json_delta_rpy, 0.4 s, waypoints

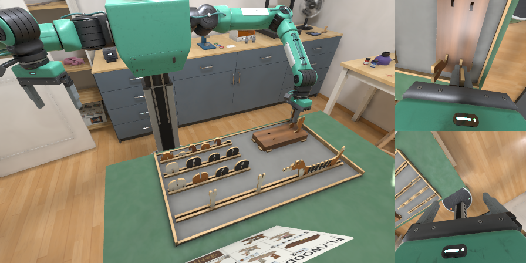R 427 -348 391, -1 0 -100, -39 -92 0, 110. L 438 588 94, 9 -3 -100, -100 -1 -9, 6. Base. Camera 1040 -106 687, -74 23 -64, 32 95 -3

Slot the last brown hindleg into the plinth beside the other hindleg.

{"right": {"position": {"x": -0.3, "y": -0.6, "z": -0.1}, "rotation": {"roll": 0.1, "pitch": -0.2, "yaw": 0.6}}, "left": {"position": {"x": -1.3, "y": 2.5, "z": -2.0}, "rotation": {"roll": 0.5, "pitch": 1.4, "yaw": 0.0}, "grip": 0.00}}
